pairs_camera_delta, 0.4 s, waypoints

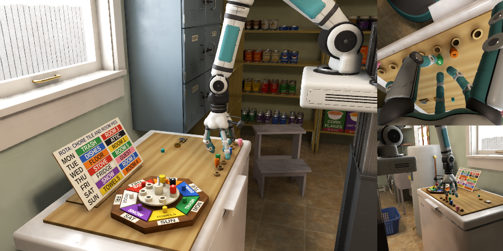R 113 87 1273, 1 95 32, -100 -2 9, 31, tips 0 -24 147, 113 -36 129, 14 19 146, -14 19 147, -113 -37 129. Base. Camera 568, -1 -95 -32

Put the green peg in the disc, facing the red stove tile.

position x=+1 y=+7 z=+3 rotation rx=+0.2 ry=+0.0 rz=+0.1 grip=-1 thumb thumb_x=+0 thumb_y=+0 thumb_z=-1 index index_x=+0 index_y=+0 index_z=+0 middle middle_x=+0 middle_y=-1 middle_z=+0 ring ring_x=+0 ring_y=+0 ring_z=+0 little little_x=+0 little_y=+0 little_z=+0 | base forward=+0 left=+0 turn_left=+0.0
